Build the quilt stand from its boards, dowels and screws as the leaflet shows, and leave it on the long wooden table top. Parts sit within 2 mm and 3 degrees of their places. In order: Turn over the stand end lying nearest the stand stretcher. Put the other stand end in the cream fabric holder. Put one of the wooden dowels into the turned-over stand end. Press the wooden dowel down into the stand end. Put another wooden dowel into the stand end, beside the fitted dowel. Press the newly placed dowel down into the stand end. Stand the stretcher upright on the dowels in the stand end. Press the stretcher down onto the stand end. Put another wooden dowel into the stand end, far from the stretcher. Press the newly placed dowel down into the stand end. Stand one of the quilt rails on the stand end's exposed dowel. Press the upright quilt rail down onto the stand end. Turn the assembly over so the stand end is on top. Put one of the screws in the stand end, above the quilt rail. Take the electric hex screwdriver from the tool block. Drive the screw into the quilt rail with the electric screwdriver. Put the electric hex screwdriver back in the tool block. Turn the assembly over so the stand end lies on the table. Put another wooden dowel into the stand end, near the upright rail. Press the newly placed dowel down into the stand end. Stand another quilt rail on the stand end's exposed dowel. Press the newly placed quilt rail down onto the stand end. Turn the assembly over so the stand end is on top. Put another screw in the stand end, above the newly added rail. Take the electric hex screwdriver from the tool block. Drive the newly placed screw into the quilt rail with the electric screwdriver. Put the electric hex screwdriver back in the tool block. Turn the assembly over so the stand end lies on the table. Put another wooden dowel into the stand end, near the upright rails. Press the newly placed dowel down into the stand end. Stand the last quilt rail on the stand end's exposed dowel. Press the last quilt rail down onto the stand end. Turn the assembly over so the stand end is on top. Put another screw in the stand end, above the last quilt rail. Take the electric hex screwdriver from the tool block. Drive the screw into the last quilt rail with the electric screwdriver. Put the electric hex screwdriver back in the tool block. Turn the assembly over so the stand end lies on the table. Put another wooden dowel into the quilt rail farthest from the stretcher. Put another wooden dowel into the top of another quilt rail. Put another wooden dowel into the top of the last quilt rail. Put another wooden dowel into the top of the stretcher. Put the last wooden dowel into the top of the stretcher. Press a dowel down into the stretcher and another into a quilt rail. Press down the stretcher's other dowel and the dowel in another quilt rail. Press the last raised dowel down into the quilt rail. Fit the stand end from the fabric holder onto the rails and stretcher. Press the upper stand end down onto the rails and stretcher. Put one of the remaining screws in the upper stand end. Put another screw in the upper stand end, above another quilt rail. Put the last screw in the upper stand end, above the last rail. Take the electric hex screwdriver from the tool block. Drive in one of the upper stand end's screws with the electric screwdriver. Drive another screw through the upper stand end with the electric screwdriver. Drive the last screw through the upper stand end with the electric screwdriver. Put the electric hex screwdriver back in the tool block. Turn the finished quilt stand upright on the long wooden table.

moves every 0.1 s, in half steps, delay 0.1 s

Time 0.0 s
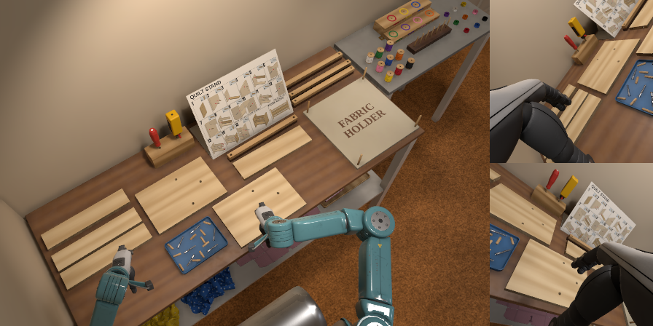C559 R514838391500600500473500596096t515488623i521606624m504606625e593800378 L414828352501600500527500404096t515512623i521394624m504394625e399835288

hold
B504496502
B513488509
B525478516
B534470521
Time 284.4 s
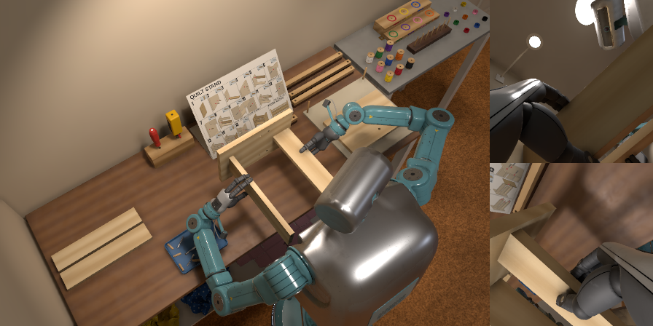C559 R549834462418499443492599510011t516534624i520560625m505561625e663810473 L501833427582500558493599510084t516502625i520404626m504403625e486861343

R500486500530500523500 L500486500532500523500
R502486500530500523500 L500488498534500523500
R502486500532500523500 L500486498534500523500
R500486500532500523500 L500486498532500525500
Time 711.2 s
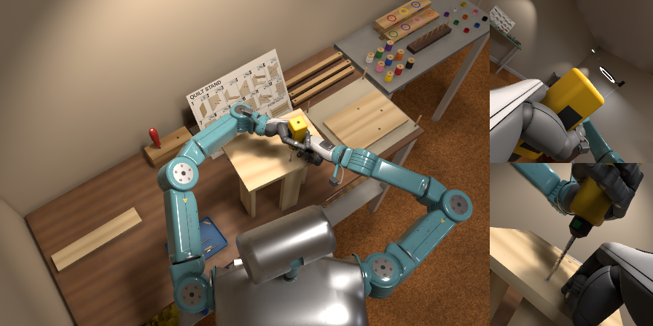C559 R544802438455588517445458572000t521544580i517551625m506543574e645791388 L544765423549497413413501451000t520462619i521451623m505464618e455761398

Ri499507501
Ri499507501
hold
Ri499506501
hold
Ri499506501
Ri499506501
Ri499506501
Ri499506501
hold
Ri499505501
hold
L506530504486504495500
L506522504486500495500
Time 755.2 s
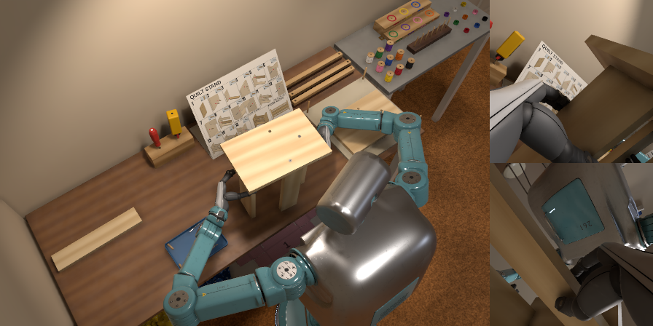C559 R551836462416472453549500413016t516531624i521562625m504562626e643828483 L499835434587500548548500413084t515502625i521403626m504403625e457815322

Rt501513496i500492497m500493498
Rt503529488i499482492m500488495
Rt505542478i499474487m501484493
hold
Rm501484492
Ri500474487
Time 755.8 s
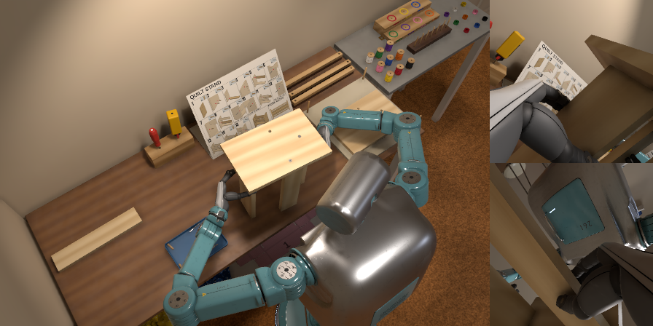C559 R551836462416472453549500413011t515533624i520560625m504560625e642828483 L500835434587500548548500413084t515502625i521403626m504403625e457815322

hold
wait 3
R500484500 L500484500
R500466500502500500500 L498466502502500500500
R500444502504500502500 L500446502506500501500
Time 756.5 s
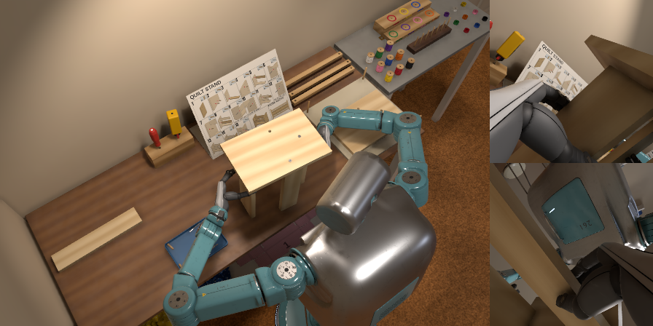C559 R551834462416473453549500413011t516533624i521559625m504560625e643827483 L499833434587500548548500413084t511502625i520403626m503402625e457815322

R500436502508500505500 L500440500510500505500
R497450506517498511500 L500448502517500510500
R493470509527498516500e487474507 L496466506527498514500t509453495
R491482515531498519500e485476507 L495484510533498517500
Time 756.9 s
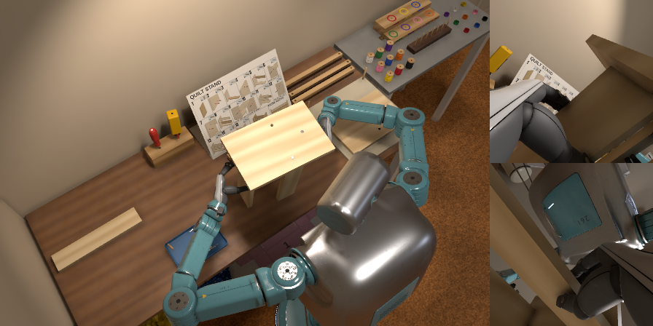C559 R550824464418473449549515414011t515533624i521559625m504560625e643822484 L499823435587500549548513414084t511502625i520403626m503402625e457814322

R491488515533498519500e483480507 L495490512535498519500
R490496517533498519500e484486505 L495496512535500519500
R490500519533500519500e484488505 L493500513535500519500t510453495i499531500
R488502519533500519500e484488505 L493504515533498519500
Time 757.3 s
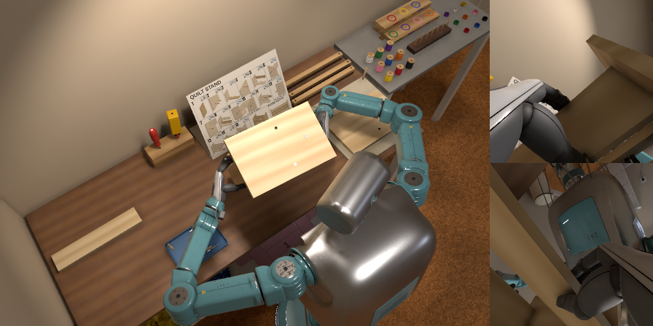C559 R548824468423476441545545423011t515534624i521559625m504560625e639818485 L497823438587500550545544422084t512502625i520404626m504403625e457818327

R488504519531498519500e482488504 L493508515533498519500
R488506521531498519500 L493508515533500519500
R488508521533500519500 L491510515533500519500
R488508519535500519500 L493510515532500521500
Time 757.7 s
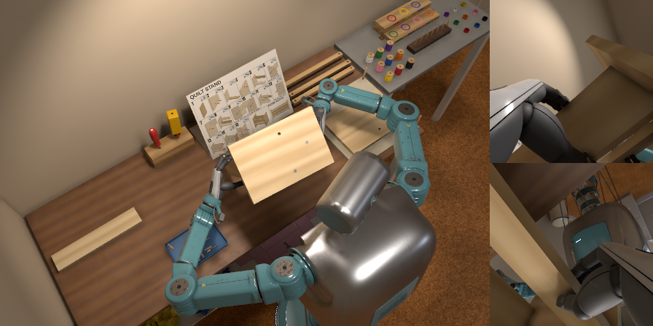C559 R546826471426479436539564434011t515534624i521560625m504561625e636816486 L495825441586499551539565435084t513502625i520404626m503403625e457824335

R488508519533500519500 L493510513532500521500
R488508519532498521500 L493510513533500519500
R490508517532498521500 L493512513531500519500
R492506517533500519500 L495510514530498521500
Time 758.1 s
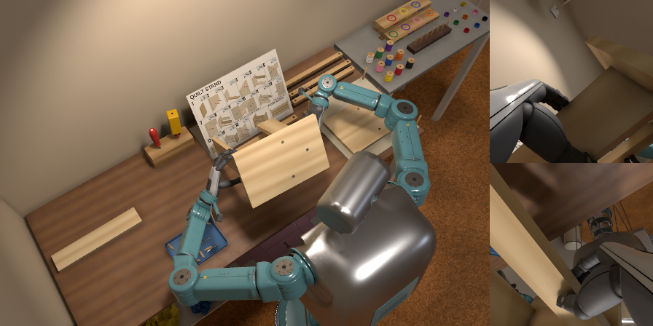C559 R543828475430485430529583453011t515534624i521560625m504561625e634815486 L493828445586499551528584453084t514502625i520404626m503403625e458829344

R493506515533500519500 L495508510530498521500
R493506513532500521500 L497510508530500521500
R493508511532500521500 L497512508530500521500
R497508510532498521500 L497512508530500521500
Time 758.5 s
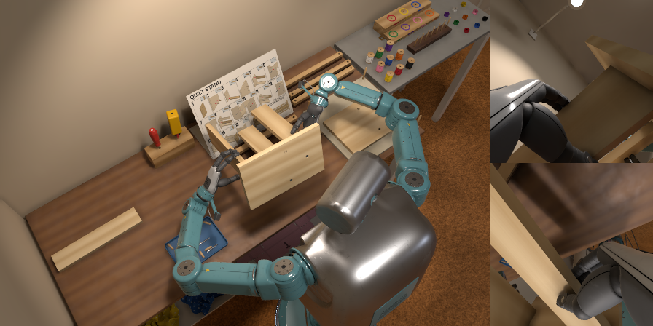C559 R542831479432493427514597478011t515534624i520560625m504561625e636815486 L492831447585500553514597478084t515503625i520404626m504404625e460833352

R497506508532498521500e518492498 L499510506530500521500e511506541
R499506506532500521500 L500510504530500521500e511504539
R502506504532500521500 L502510500530500521500e511504537
R502508500533498519500 L504512498530498521500e509506531
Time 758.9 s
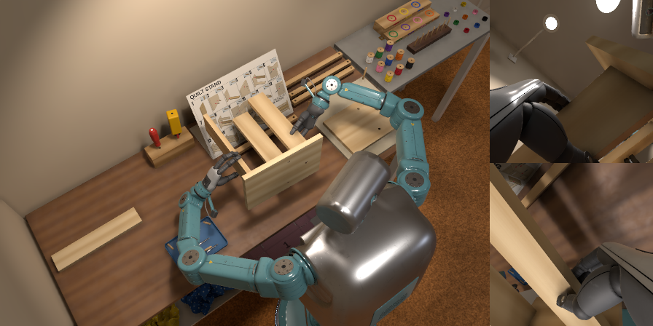C559 R541834480433500425501600499011t515534624i520560625m504561625e640814486 L492833448585499553501600499084t516503625i521404626m504404625e462835360

R504506500532498521500 L504510498530498521500
R504508496530500521500 L506510497530498523500
R506506497530500521500 L506508495530500523500
R508506495532500521500 L509510491530500521500
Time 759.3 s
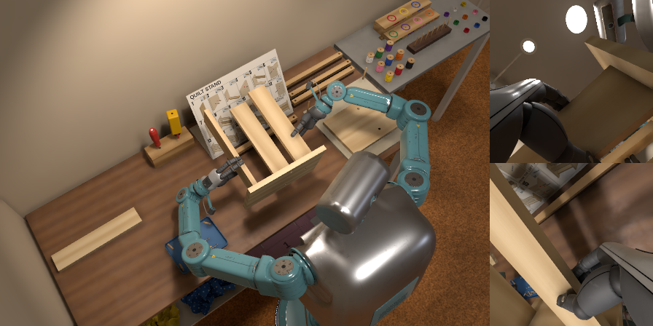C559 R542836480433508426485596525011t515534624i520560625m504561625e646815484 L493836447584500554484595526084t518503625i521404626m504404625e465836366

R509506493532498521500 L509510491530498521500t502451495m500513500
R511508489532498521500 L511512489530498523500
R511508487532498523500 L511510487530498523500
R513508487532498523500 L513510485530500521500
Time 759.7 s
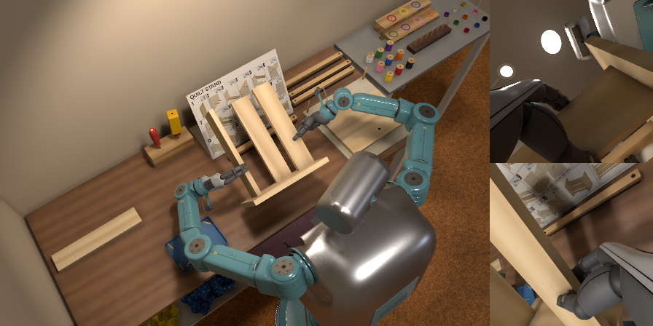C559 R544839478433515428472585544011t515534624i520560625m504561625e654816482 L495839445583500555471585544084t518503625i521404626m504404625e466837369

R513506485532498523500 L513510485530500521500t500451495i499530500
R513506485532500523500 L513510485530498523500
R515508485530500523500 L513510483530498523500
R515508483530498521500 L514510481530498523500
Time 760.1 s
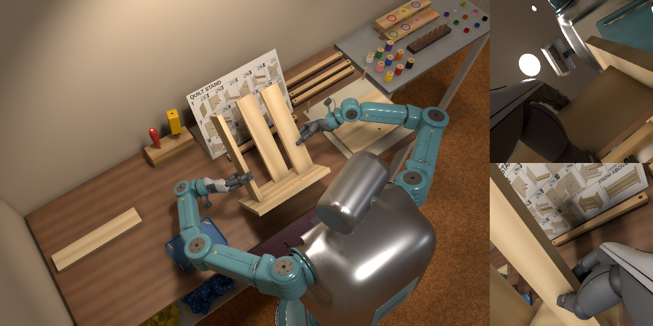C559 R546841475430520431459567561011t515534624i520560625m504561625e662817478 L498842442583500556459567562084t518503625i521404626m504404625e466836369

R515508483532498521500 L514510481530498523500
R515508483532498523500 L513510483530498523500t499452495e489486487
R515510483532500523500 L513512483530498523500e489486487
R515510485532500523500 L513512483530498523500e487488483
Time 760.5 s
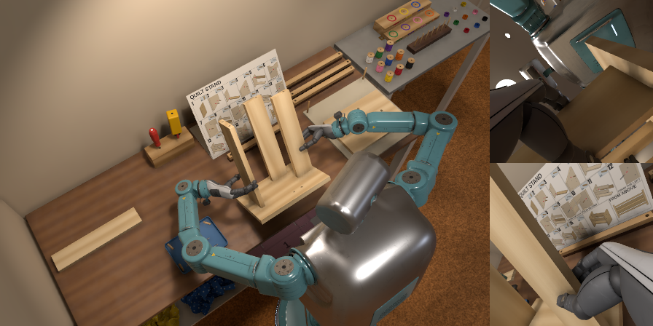C559 R549844472427525436450544574011t515534624i520560625m504561625e669818474 L501845439582500557449544574084t518503625i521404626m504404625e464834366

R513510485530498523500 L511514483532498523500t498452495i499530500m501513500
R511514487530498523500 L511516485532498523500
R511520489532498523500 L509520487530498523500
R511524489530498523500 L509526489528500520500
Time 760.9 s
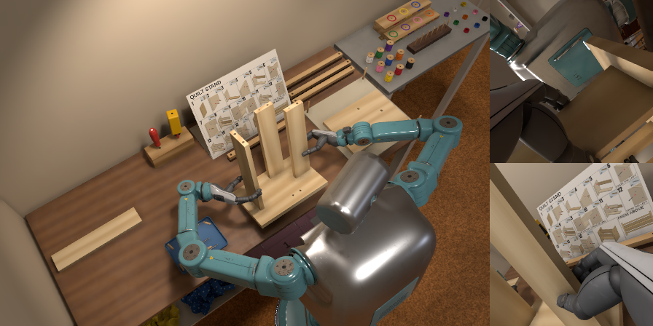C559 R551848470424528441444518581011t515534624i520560625m504561625e673821471 L504849436582500558443517580084t518503625i522404626m505404626e462833362

R509528489526498520500 L507530491526500520500t497452495
R507538493517498513500 L505538492519500514500
R504542496509500507500 L502542496509500507500
R502536500 L500536498
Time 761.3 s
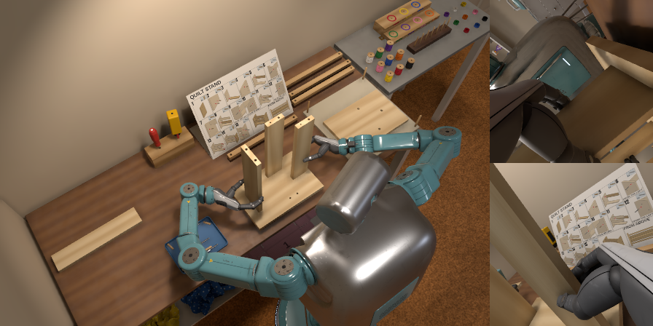C559 R552856469422528444442501582011t515534624i520560625m504560625e674830467 L505857435581500558442500581084t517502625i522404626m505404626e463835361

R502524500 L500524498
R502508500 L500510498t496452495
R502500498
hold
